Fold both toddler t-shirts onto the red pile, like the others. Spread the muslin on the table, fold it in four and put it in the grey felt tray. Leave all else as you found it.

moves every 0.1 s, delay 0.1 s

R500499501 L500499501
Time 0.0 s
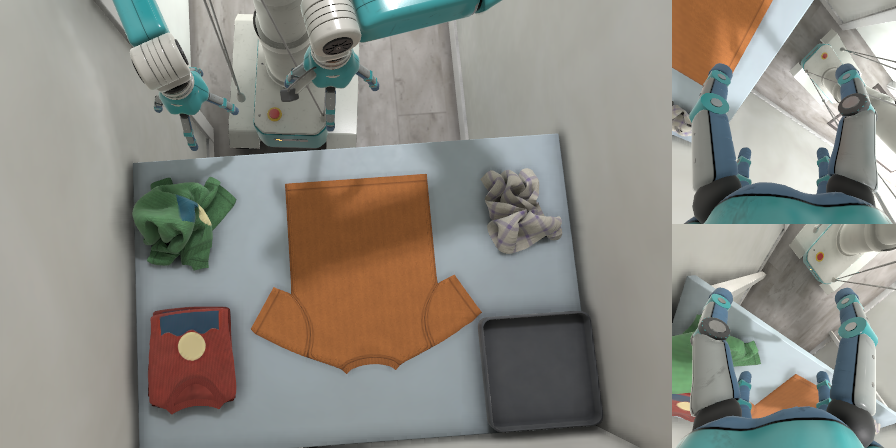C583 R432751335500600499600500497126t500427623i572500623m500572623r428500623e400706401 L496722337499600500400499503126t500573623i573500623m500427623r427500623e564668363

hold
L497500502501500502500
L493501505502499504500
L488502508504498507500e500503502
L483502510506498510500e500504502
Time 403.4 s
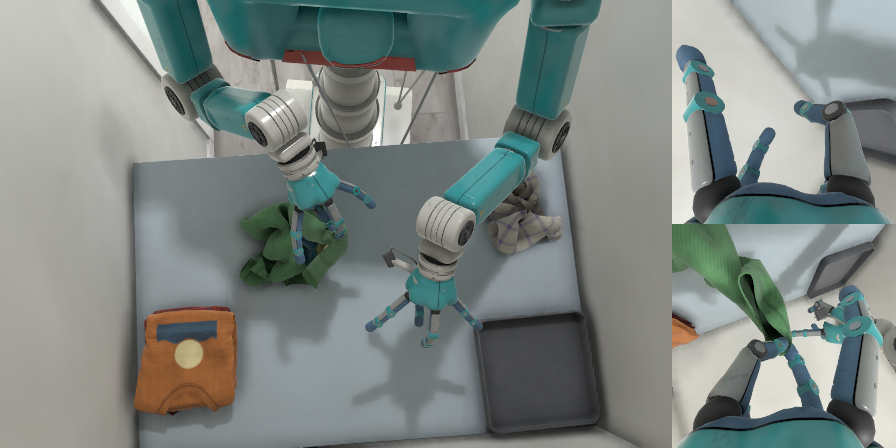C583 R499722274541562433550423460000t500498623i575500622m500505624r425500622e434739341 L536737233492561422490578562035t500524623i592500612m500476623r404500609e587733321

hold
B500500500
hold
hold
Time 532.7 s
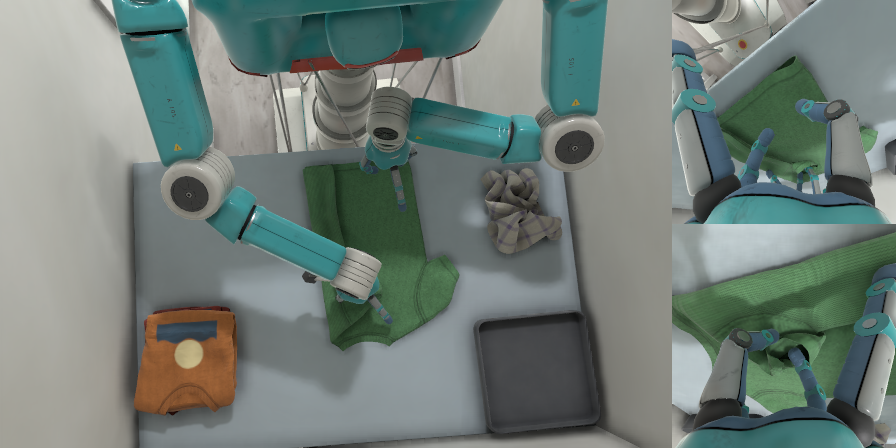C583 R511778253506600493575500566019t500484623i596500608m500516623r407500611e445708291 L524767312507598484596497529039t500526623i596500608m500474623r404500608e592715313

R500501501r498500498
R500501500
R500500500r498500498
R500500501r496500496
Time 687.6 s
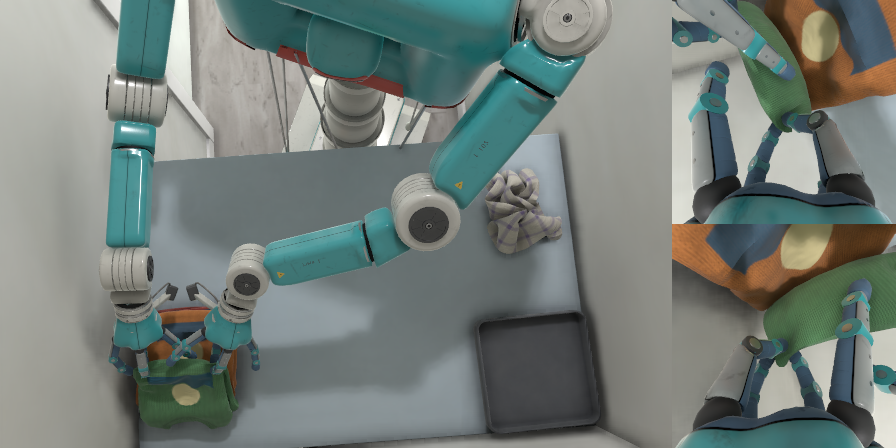C583 R415748216495563422533428439001t500497620i583500619m500511624r476500624e415719330 L445748218464557426473569567001t500506621i575500622m500492625r425500622e532702279

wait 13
R500499503 L500499503501500500500
R500500505501500500500 L500500506502500500500
R500502508503500501500 L501502509503500501500
R500502510504500501500 L501503510503500501500
R500504512505500500500 L501504512504500500500
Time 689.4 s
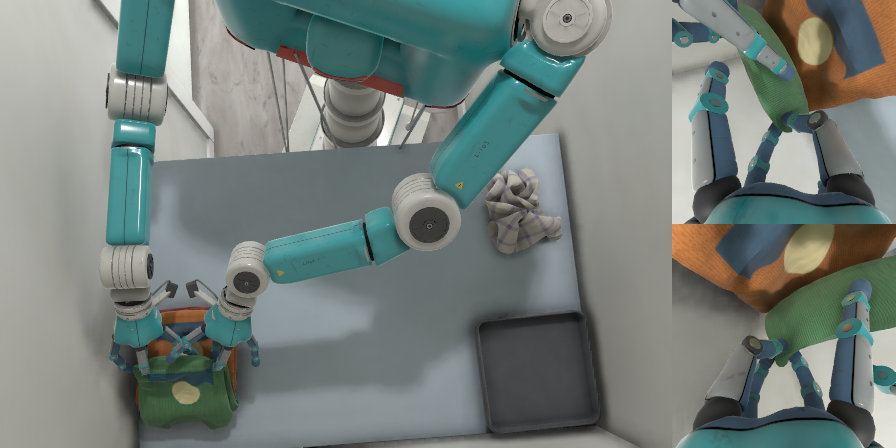C583 R415749218495565424534430437001t500497620i583500619m500511624r476500624e415720331 L445749220463559428472567569001t500506621i575500622m500492625r425500622e533703279

R500505513505499500500 L500505513505501500500
R499506513505499501500 L500506513505501501500
R499505513505500501500 L500506513505500501500
R500505513506500500500 L500505514506500500500
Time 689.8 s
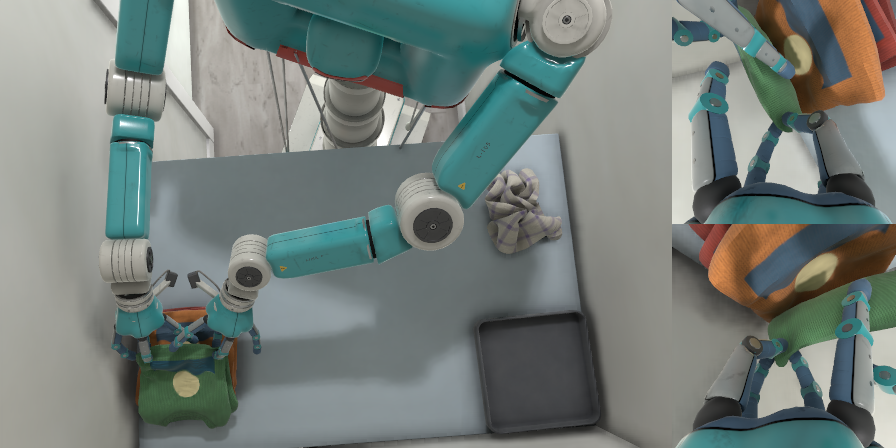C583 R414752223495570429535435433001t500497620i583500619m500511624r476500624e413722334 L445752225462564433473562574001t500506621i575500622m500492625r425500622e534705280

R499506513506500500500 L499505514507500500500
R499506512506500501500 L499506513507500501500
R500506512507500501500 L499507512506500501500
R500505511507500500500 L500506511506500500500
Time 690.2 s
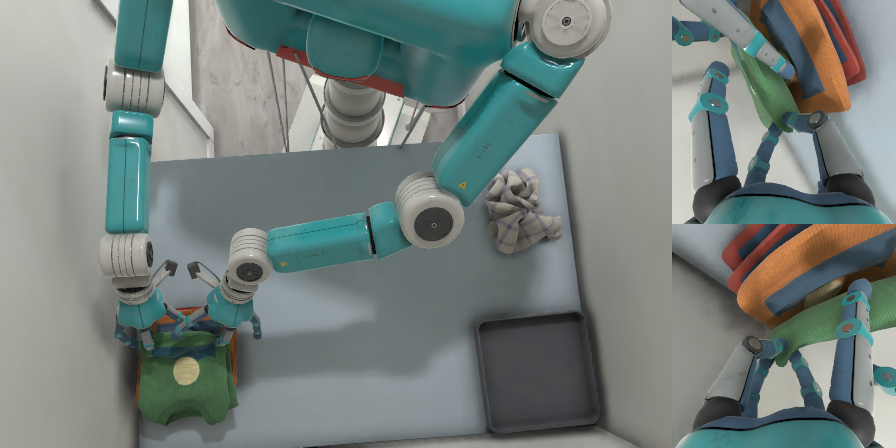C583 R414755228494576436535441427001t500497620i583500619m500511624r476500624e412722335 L444755231462570439472554579001t500506621i575500622m500492625r425500622e534707281

R500505510506500500500 L500505510506500500500e500500499
R500504508504500501500 L500503508504500501500
R500502505503500500500 L500502505503500500500
R500500503 L501501503502500500500
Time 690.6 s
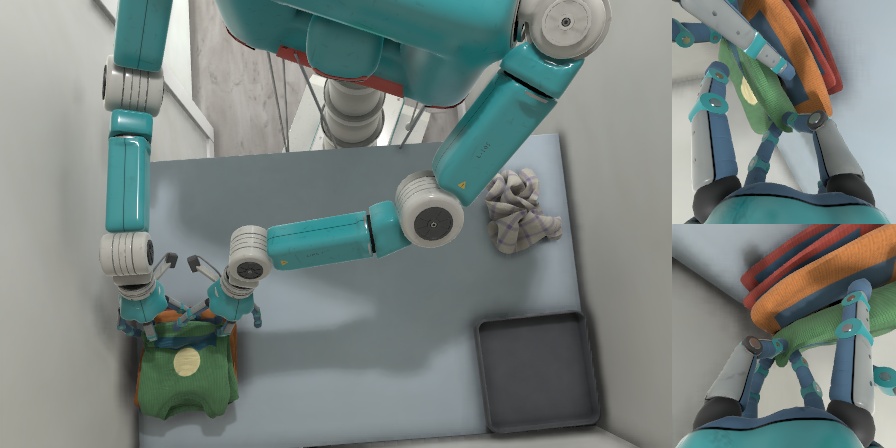C583 R414758232494581442535447423001t500497620i583500619m500511624r476500623e412723336 L444758234461574444472548583001t500506621i575500622m500492625r425500622e534707281

hold
hold
hold
R500498501
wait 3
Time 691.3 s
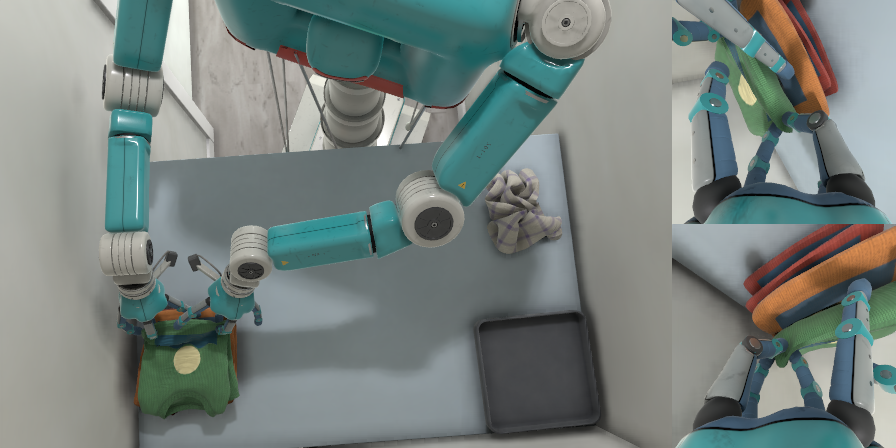C583 R414758233494582442535448422001t500497620i583500619m500511624r476500623e412723336 L444758235462574445472547584001t500506621i575500622m500492625r425500622e534707281

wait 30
R500498503501500501500 L500498503501500500500
R500498504502501501500 L500498505
R500499505 L499499506502500500500
R501498505502500500500 L500499506502500500500
R500498504
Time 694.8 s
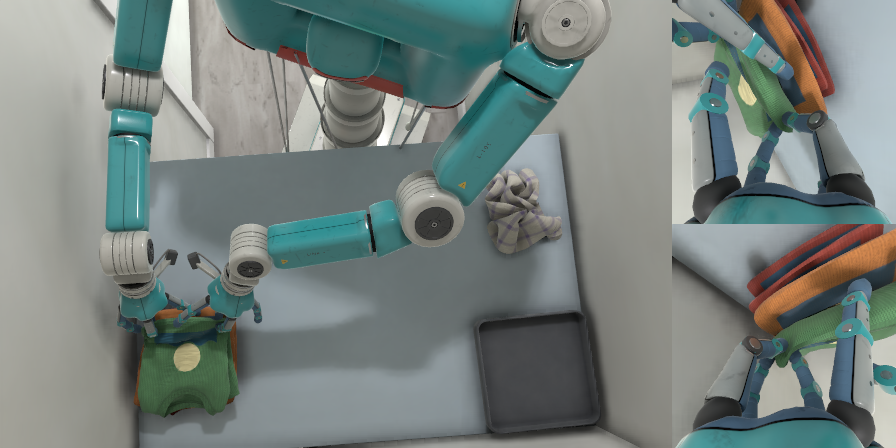C583 R414758234493583444535449421001t500497620i583500619m500511624r476500623e412723336 L444758236462575447472545585001t500506621i575500622m500492625r425500622e534708282

hold
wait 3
L500498501
Rt500503496m500479484
Rt500482504m500509500
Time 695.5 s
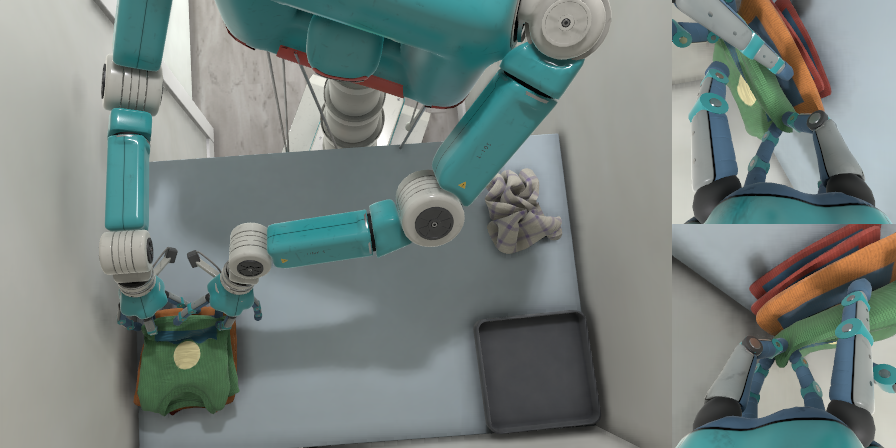C583 R414758234493583445535450421001t500496620i583500619m500511624r476500623e411723336 L444758237462576447472545585001t500506621i575500622m500492625r425500622e534708282

Rt500482503
Rm500509500
Rm500510501
Rm500506500
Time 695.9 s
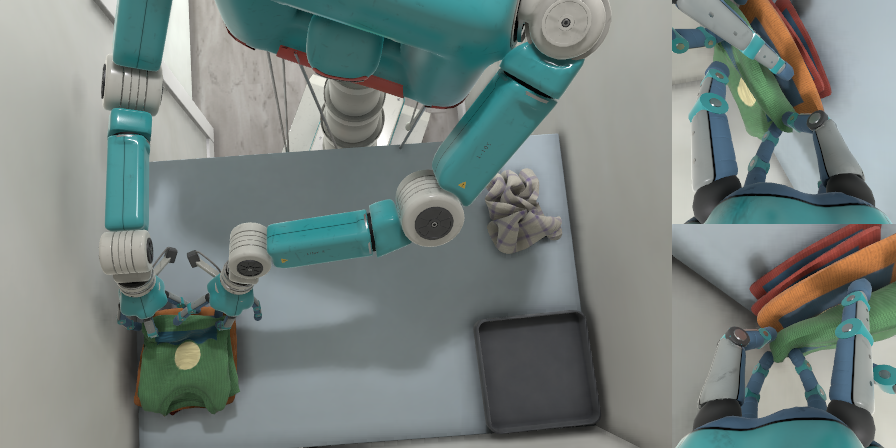C583 R413758235493583445535450421026t500479623i583500619m500519623r476500623e411723336 L444758237462576447472545585001t500506621i575500622m500492625r425500622e534708282

hold
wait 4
Lt500474478i502500499m500541455r498500499
Lt500489491i510500495m500524479r491500496
Lt500509500i512500493m500496495r484500491
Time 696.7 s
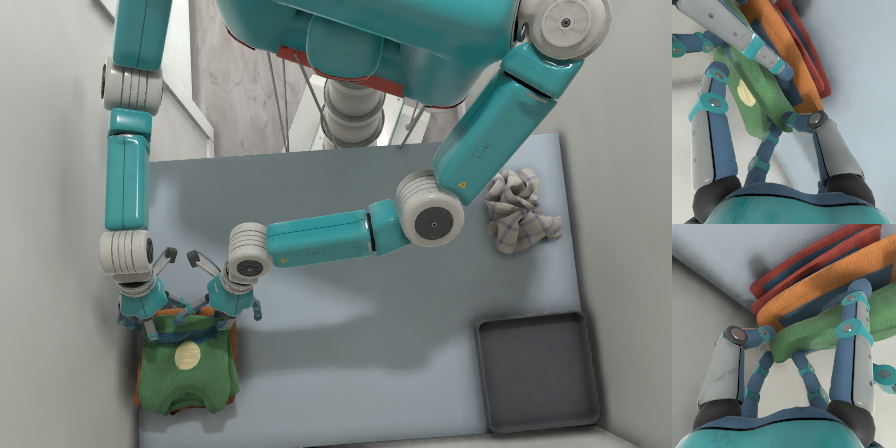C583 R413758234493583445535450421031t500478623i583500619m500523623r476500623e411723336 L444758237462576447472545585001t500507621i576500622m500492625r424500621e534708282

Lt500517502i518500488m500485499r485500491
Lt500519503m500482500r487500490
Lm500483502
Lt500504501i504500496m500493501
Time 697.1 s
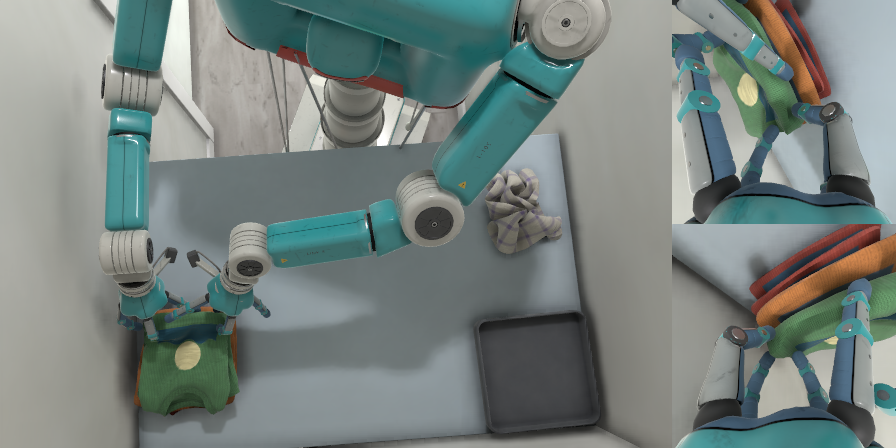C583 R414758234493583445535450421031t500478623i583500619m500523623r476500623e411723336 L444758237462576447472545585034t500525623i594500610m500477623r406500611e534708282

Lt500499500
Lm500501500
hold
R500499502501500500500 L500499501501500500500i502500498
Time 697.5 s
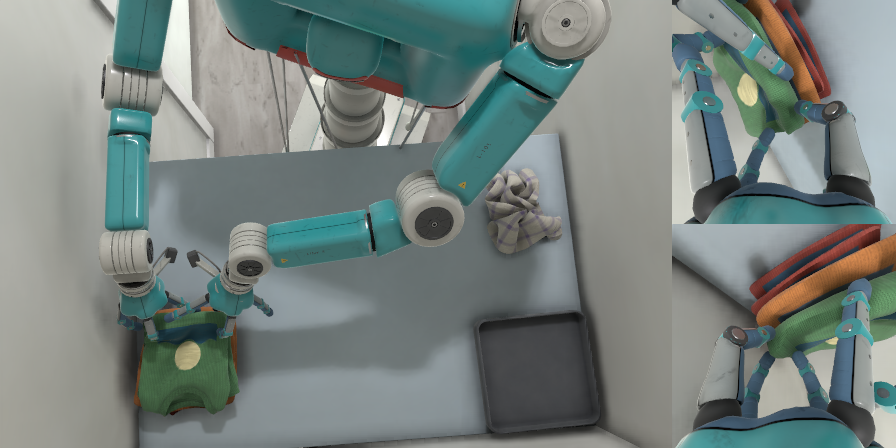C583 R414758234493583445535450421031t500478623i583500619m500523623r476500623e411723336 L444758237462576447472545585035t500524623i593500611m500476623r404500609e534708282

R500499504503500501500 L500499503503500500500i502500498
R501498506505500501500 L500498506506499500500i502500498
R501498508508500500500 L500498508508499500500i502500498
R501499510509500500500r501500500 L500499510510499500500i504500496
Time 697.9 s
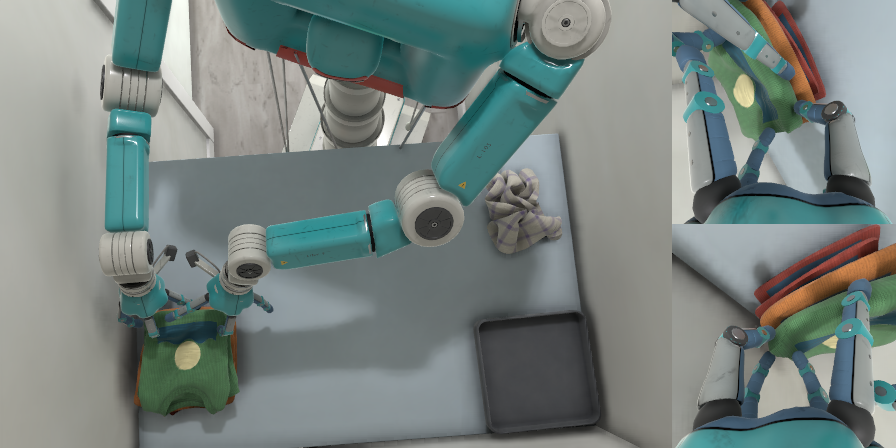C583 R414758236493586450535455418031t500478623i583500619m500523623r476500623e411722335 L444758238462579452471539587035t500524623i592500612m500476623r404500608e534708282

R500501512510500501500 L501500512510499499500
R500501513509500501500 L501500513509499498500
R501499513508500500500 L501500514508499498500
R502497514506500500500 L501498514507499498500
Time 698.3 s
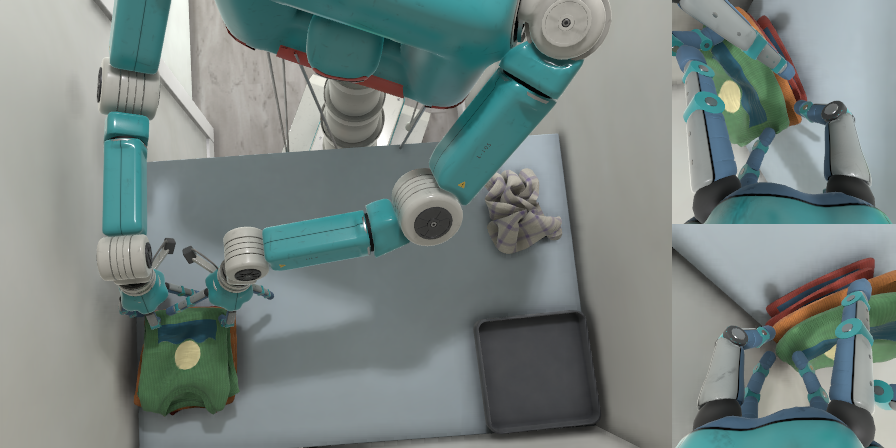C583 R414759242492593464536469412031t500478623i583500619m500523623r477500623e411720333 L444759244464586464470526592035t500524623i592500612m500476623r404500608e533707282

R502495514504500501500 L501496514
R502494512503500500500 L502493511502500499500
R502493509 L503492509502500499500
R503491506 L503491506501499499500
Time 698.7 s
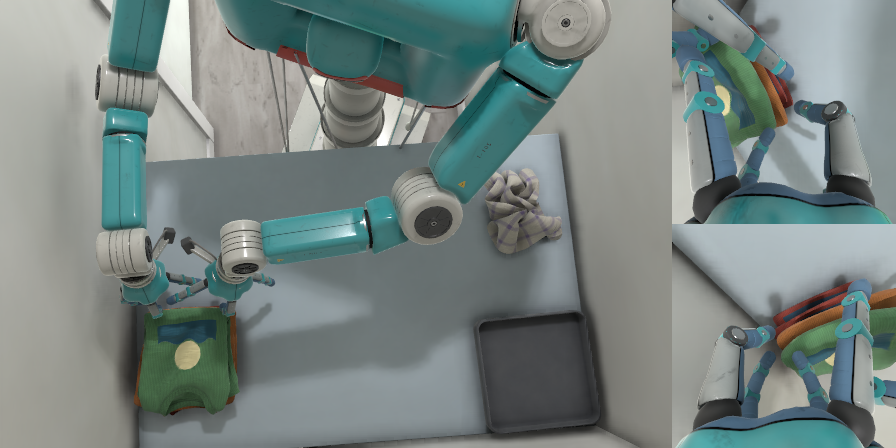C583 R414757247492594468536473411031t500478623i583500619m500523623r477500623e410721335 L445757249466589469471522593035t500524623i592500612m500476623r404500608e533708282

R503489505 L503490505
R503488504 L503488504
R504487504501500499500 L504486503e504495493
R504485503e503499498 L504485503500500499500e504494494
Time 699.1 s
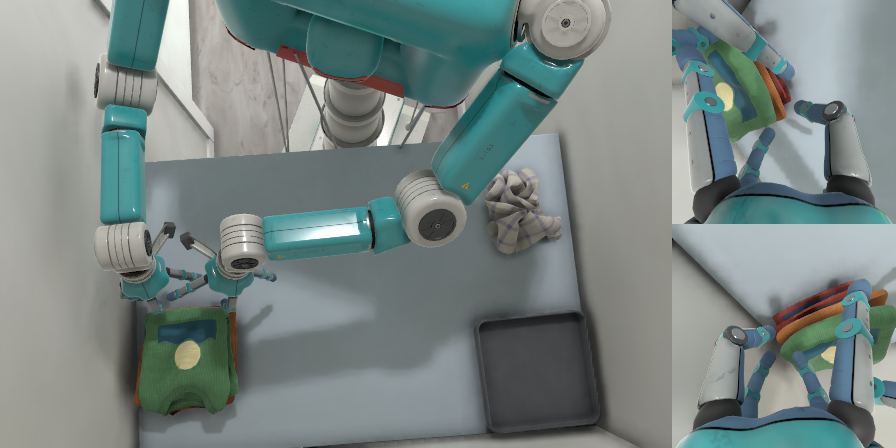C583 R416753249493595468536473411031t500478623i583500619m500523623r477500623e409721335 L446753251467589468470522593035t500524623i592500612m500476623r404500608e535707280

R504485502 L504485502
R504488502 L503488503
R503490501 L503490502
R502493501 L502493501
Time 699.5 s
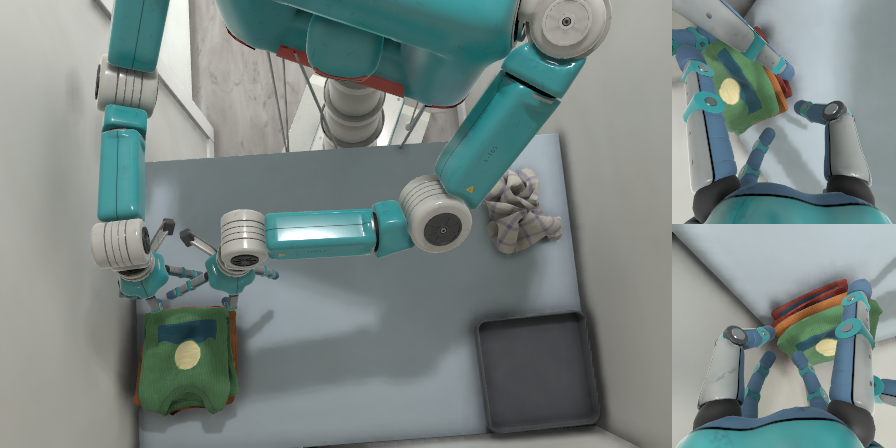C583 R417748249493595469536473410031t500478623i583500619m500523623r477500623e410721334 L447748251467589468470522593035t500524623i592500612m500476623r404500608e536706279

hold
hold
hold
B500500503
B499500513
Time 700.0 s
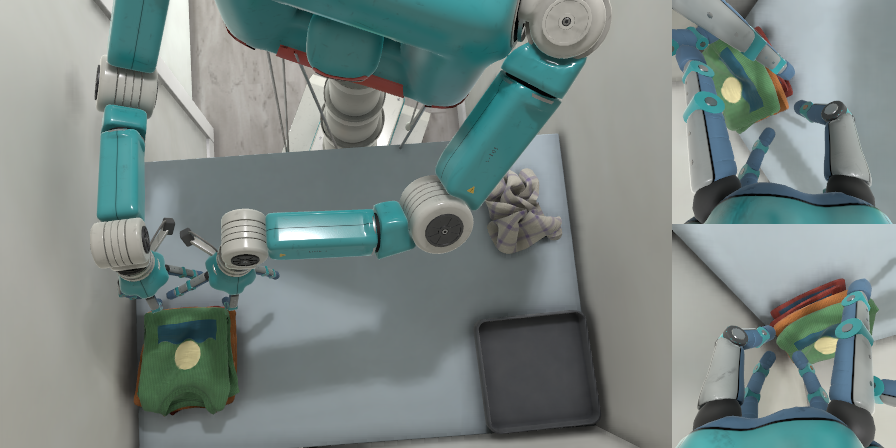C583 R417747249493595469536473410031t500478623i583500619m500523623r477500623e410720334 L448747251467589468470522593035t500524623i592500612m500476623r404500608e536706279

B498500529
R502498500 B497501544
R502498500500499500500 B496502555
R501499499 L501499499 B496504564
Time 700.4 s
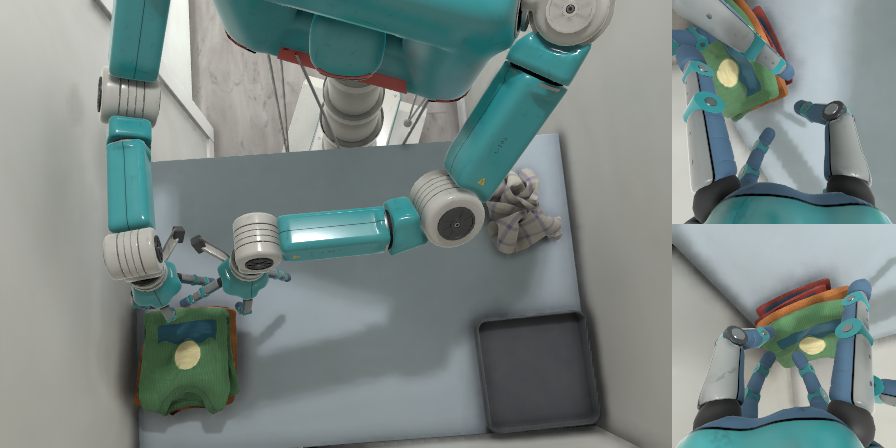C583 R428747243496595468544473414031t500478623i583500619m500523623r477500623e413720324 L457747248471589465462522590035t500524623i592500612m500476623r404500608e545706284

B495505572
R501499500 L501499500 B495507575
L501499501500499500500 B495510575
B496512571
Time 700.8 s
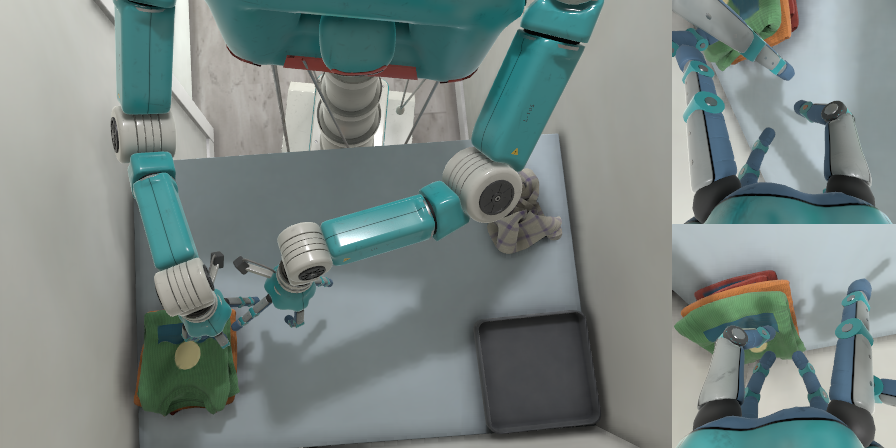C583 R453747231503595468561473425031t500478623i583500619m500523623r477500623e422720307 L481747242478589460444522580035t500524623i592500612m500476623r404500608e560706295

B495515563
B495517552
B496519540
L499498501 B497521527
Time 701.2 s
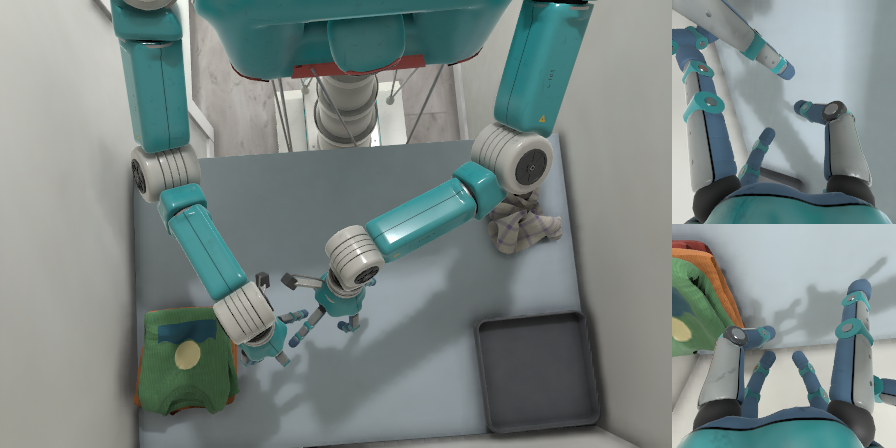C583 R474747224508595469572473436031t500478623i583500619m500523623r477500623e431720296 L500747240485589457431522569035t500524623i592500612m500476623r404500608e568706304

R499499500
L498498501500501500500
hold
hold
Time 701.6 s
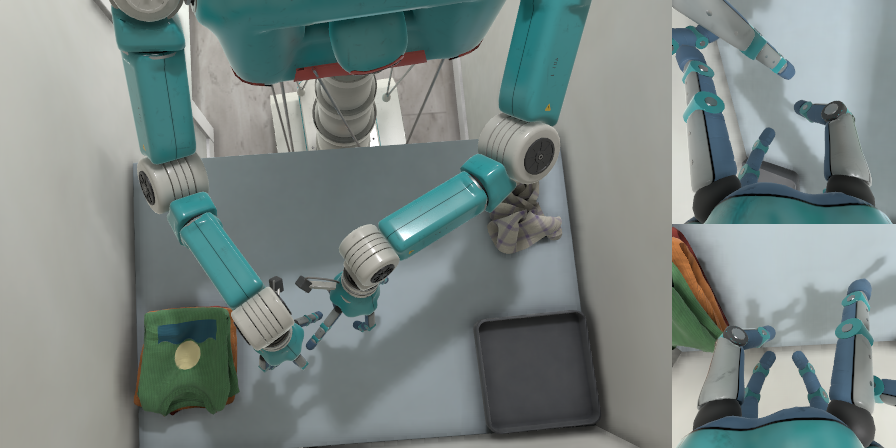C583 R477747224509595469574473438031t500478623i583500619m500523623r477500623e431720295 L503747240486589457430522568035t500524623i592500612m500476623r404500608e569706306

hold
hold
hold
hold
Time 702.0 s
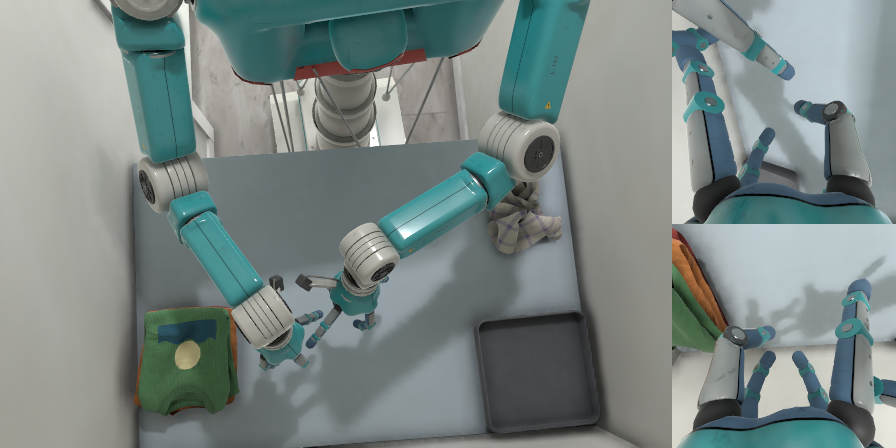C583 R478747224509595469574473439031t500478623i583500619m500523623r477500623e432720295 L504747240486589457430522568035t500524623i592500612m500476623r404500608e569706306

hold
hold
L506499502499498499500t500499500 B500500500
L512499505499496499500t500494498i503500497m500508498r501500501
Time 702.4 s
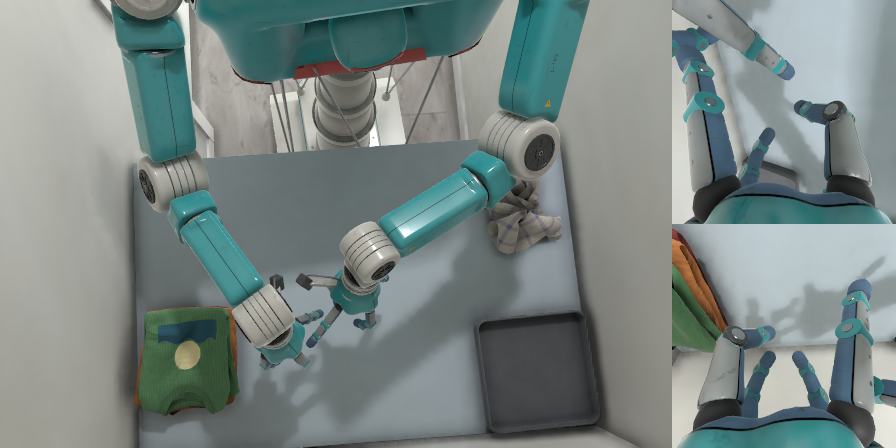C583 R478747224509595469574473439031t500478623i583500619m500523623r477500623e432720295 L504747240486589457430522568035t500524623i592500612m500476623r404500608e570706307

L522500508498492498500t500498500i504500496m500502500r499500500
R498498501 L526500509497491497500t500494498i503500497m500508497r501500501
L533502509497489497500t500501501i502500498m500499501r499500500
R499499501 L537501511496487497500
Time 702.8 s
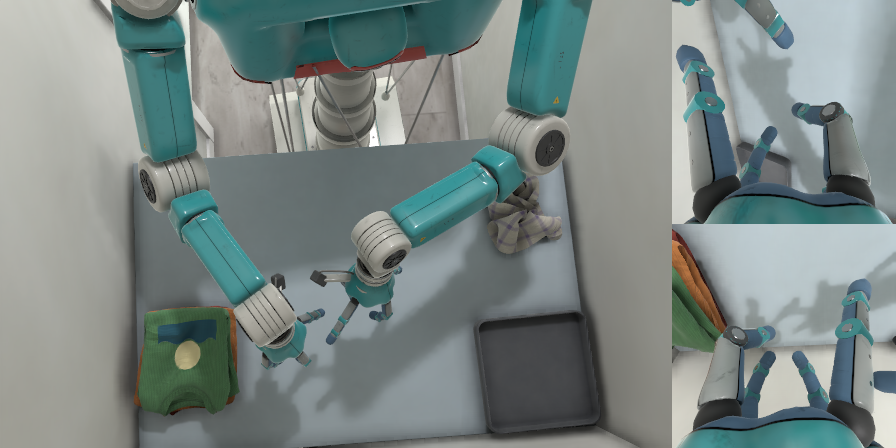C583 R478747224509595469575473439031t500478623i583500619m500523623r477500623e432720295 L514748243495588453423527558025t500519622i592500612m500481622r404500609e578711310

L539501512496486496500i502500498e524509510
L538501512496486496500e523507509
L538501512496487496500
L539502512496487496500i504500497m500499500
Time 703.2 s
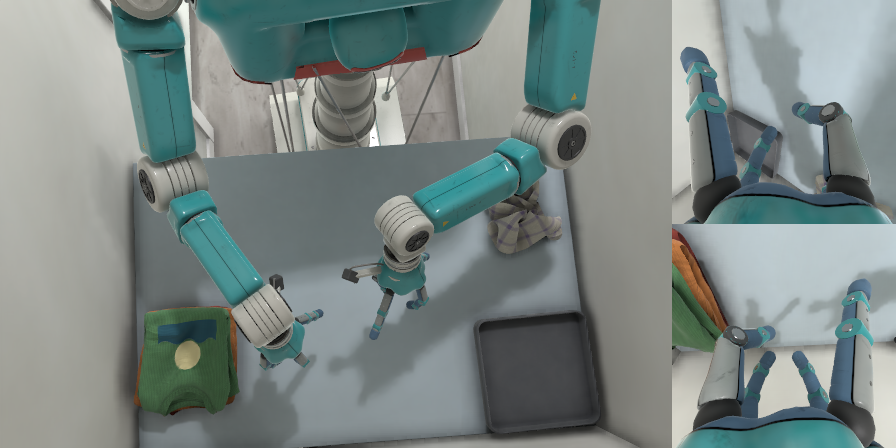C583 R478747224509595469574473439031t500478623i583500619m500523623r477500623e431720295 L531749248510585448415534539029t500521623i590500614m500479623r403500608e588715314

R501498501 L537502511497487496500
L532501510497489496500
R501498500 L524500507498492497500i503500497
L516500505499494498500i503500497e509500504
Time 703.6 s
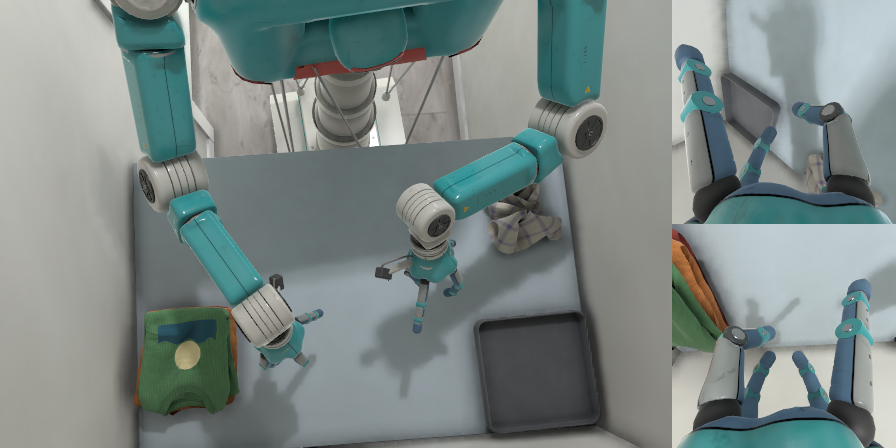C583 R478747224509595469574473439031t500478623i583500619m500523623r477500623e431720295 L545750251522582447411539524030t500521623i593500612m500478623r403500608e594717318

L508499503i503500497
L502499501499499500500i502500498
L500499501
L500499501500500500500
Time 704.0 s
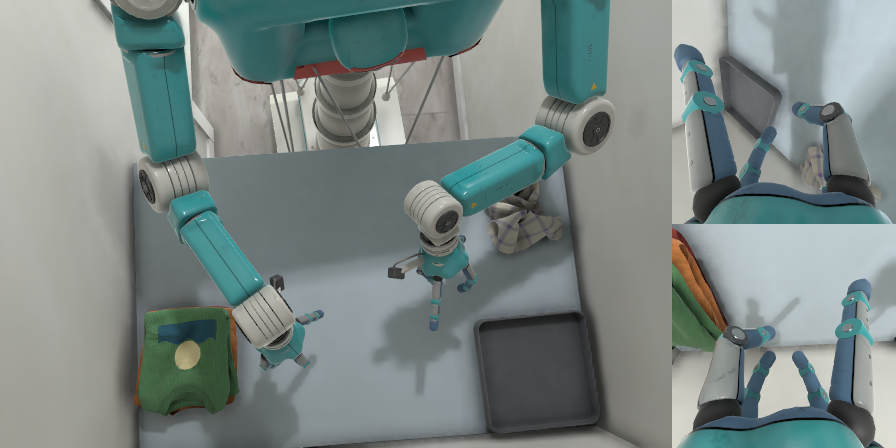C583 R478747224509595469574473439031t500478623i583500619m500523623r477500623e432720295 L550750252526581447411541518030t500521623i592500612m500478623r403500608e596717319

R500499501 Li504500496
L499498501e491512508
L498498501e480524518
Le474528523
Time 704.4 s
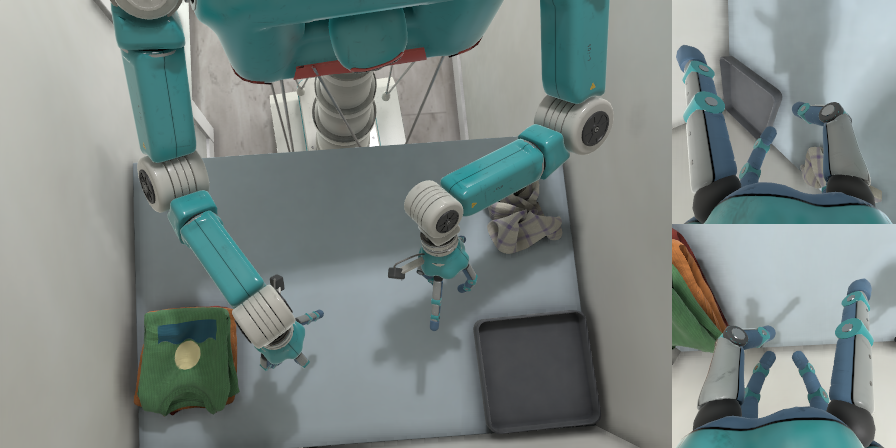C583 R478747224509595469574473439031t500478623i583500619m500523623r477500623e432720295 L550750253526581447411541519030t500521623i592500612m500478623r403500608e592722323

Le472525523
Le469522523
L499498500e466519523
Le464515522
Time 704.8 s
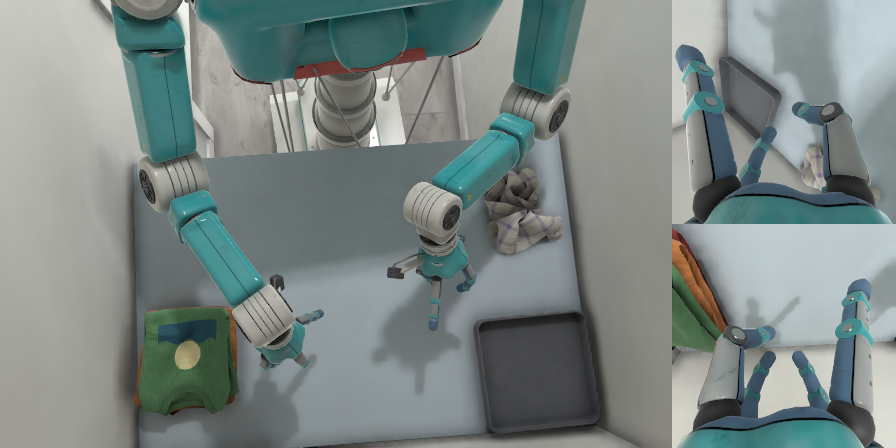C583 R478747224509595469574473439031t500478623i583500619m500523623r477500623e432720295 L550750252526581448411541519030t500521623i592500612m500478623r403500608e579732333

Le472510517
hold
hold
L503499505500499499500
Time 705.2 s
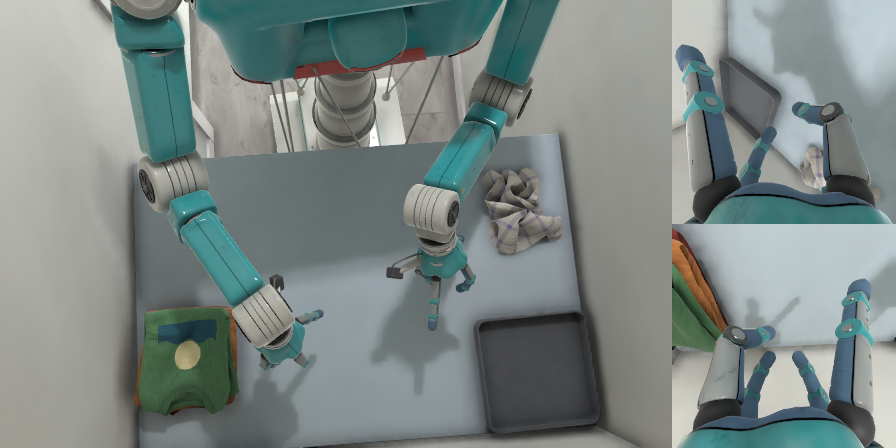C583 R478747224509595469574473439031t500478623i583500619m500523623r477500623e432720295 L550750252526581447411541518030t500521623i592500612m500478623r403500608e572734337

L507500511500498498500
L511502517499497498500
L515503522499496497500
L517505527499495496500
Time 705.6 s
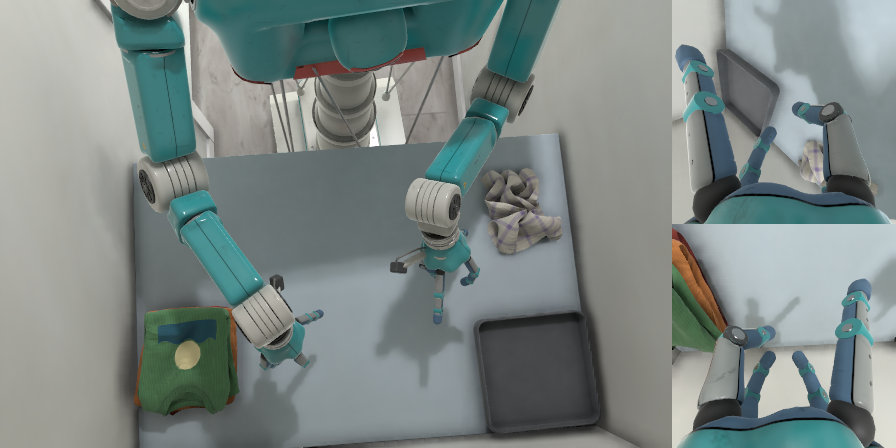C583 R478747224509595469574473439031t500478623i583500619m500523623r477500623e432720295 L553751258530580448411543515030t500521623i592500612m500478623r403500608e574737342

L517505530499494495500
L517506532499494495500
L516506532500494495500
L516506532501493495500
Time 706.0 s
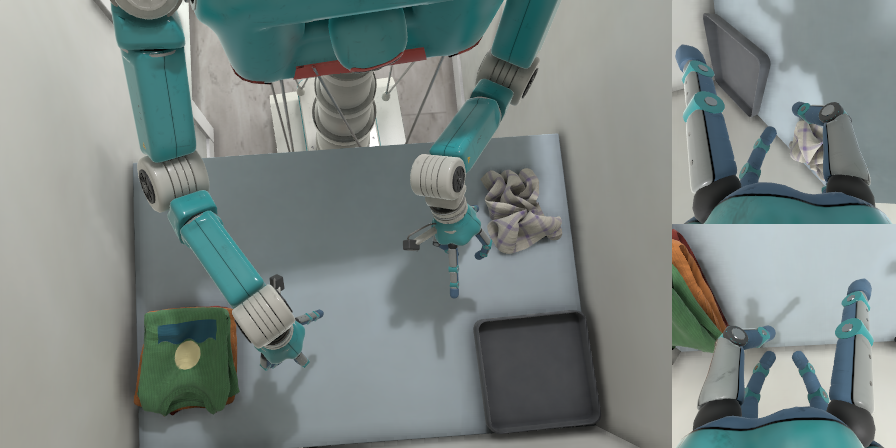C583 R478747224509595469574473439031t500478623i583500619m500523623r477500623e432720295 L561754271540577450413550507030t500521623i592500612m500478623r403500608e578741354

L514506531501493496500e500507526
L512506529501493496500e490507530
L510505527502494496500e482505531
L507503521501495497500e484503525
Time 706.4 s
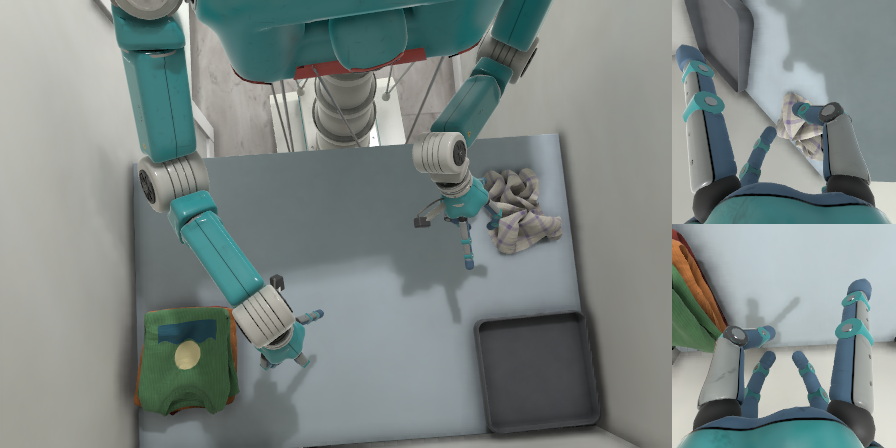C583 R478747224509595469574473439031t500478623i583500619m500523623r477500623e432720295 L567757284549575456416555499030t500521623i592500612m500478623r403500608e575744366

L504502514501497498500e490502517
L502501507
hold
hold
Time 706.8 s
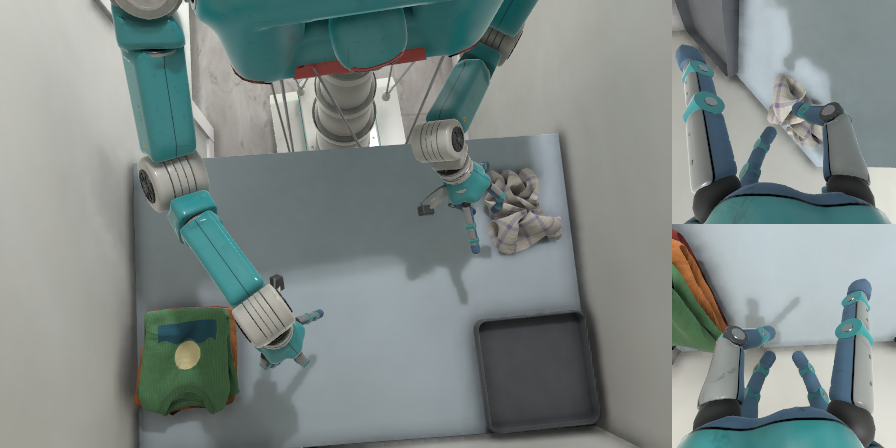C583 R478747224509595469574473439031t500478623i583500619m500523623r477500623e432720295 L569758289553574459418557497030t500521623i592500612m500478623r403500608e572744371

hold
hold
hold
L501499500
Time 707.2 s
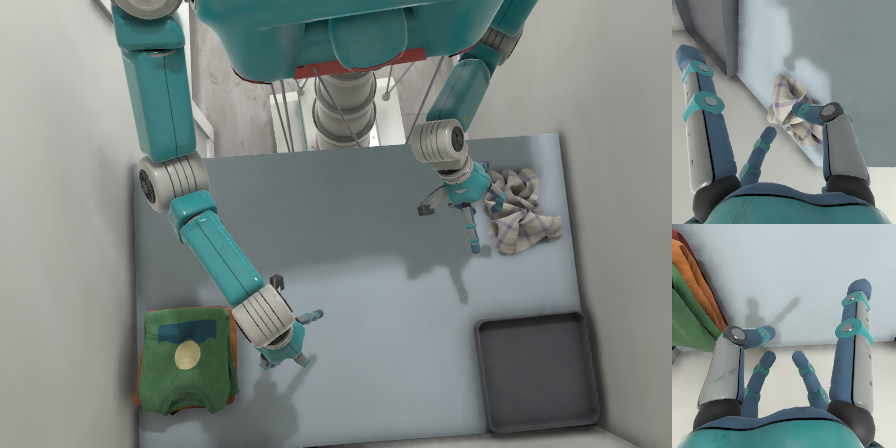C583 R478747224509595469574473439031t500478623i583500619m500523623r477500623e432720295 L569758289553574459418557497030t500521623i592500612m500478623r403500608e572744371

hold
L500499500
hold
hold
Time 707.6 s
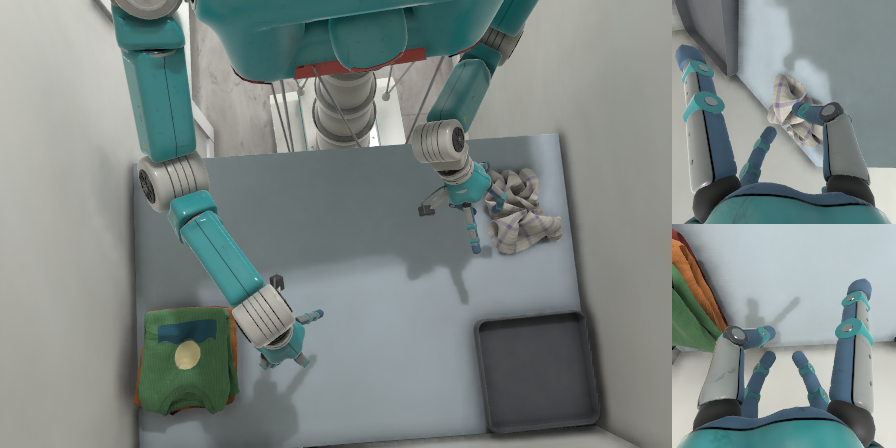C583 R478747224509595469574473439031t500478623i583500619m500523623r477500623e432720295 L569758288553574459418557497030t500521623i592500612m500478623r403500608e573744371

L503499499501499500500t500508500m500492500e497500501
L507500498502499501500t500510500m500490500e494500501
L512501496504500501500e492500499
L516502494506500501500e496499495
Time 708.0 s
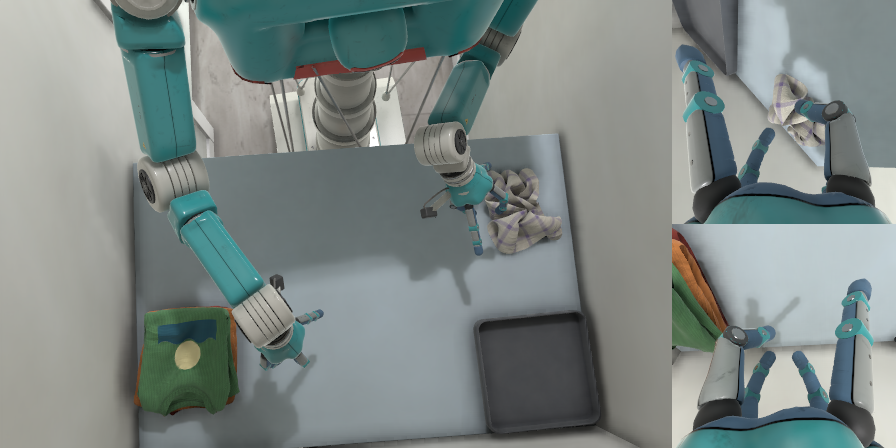C583 R478747224509595469574473439031t500478623i583500619m500523623r477500623e432720295 L571759288553576461417556498044t500529623i592500612m500472623r403500608e570744370

L518505493507499501500e502499490
L518507493507499501500t500501500
L516508494507499502500
L513509494508499502500
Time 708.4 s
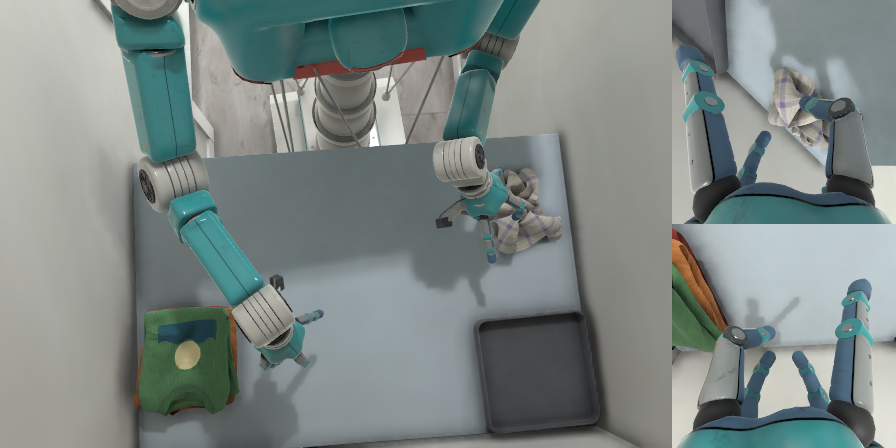C583 R478747224509595469574473439031t500478623i583500619m500523623r477500623e432720295 L579762285551580469416555503050t500531623i592500612m500468623r403500608e572744366

L511512495508499503500
L510514495507499504500
L508515496506499504500
L506515497506499503500
